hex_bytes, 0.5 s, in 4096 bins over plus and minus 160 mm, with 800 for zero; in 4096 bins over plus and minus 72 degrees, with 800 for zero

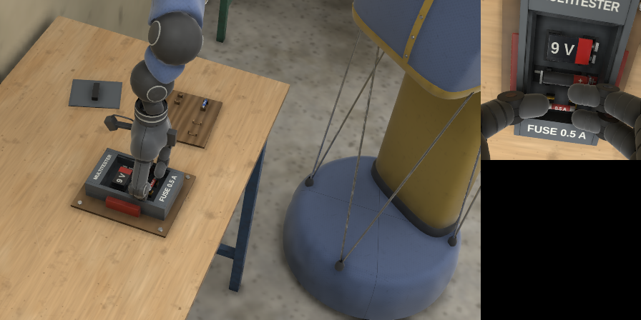R -58 1197 1044, -1 100 -1, 23 2 97, 21, tips 0 -24 159, 15 16 158, -15 23 161. Base. Camera 1243, 8 73 68, 99 -10 0

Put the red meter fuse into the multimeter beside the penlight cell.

7FF808839806801800F668007E680980080080080082880E800800800
